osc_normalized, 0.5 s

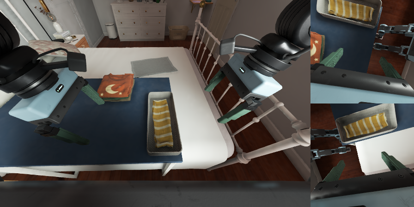R 409 -181 993, 0 29 -96, 100 0 0, 110. L 352 169 993, 1 -28 -96, -100 -1 0, 110. Base. Head 0 52. Camera 212 0 1233, 62 0 -78, 0 -100 0

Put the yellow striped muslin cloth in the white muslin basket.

[-0.166, -0.072, 0.002, 0.035, -0.010, -0.002, -1.00, 0.021, 0.147, 0.003, -0.039, 0.001, 0.000, -1.00, 0.000, 0.000, 0.000, 0.000, 0.000]
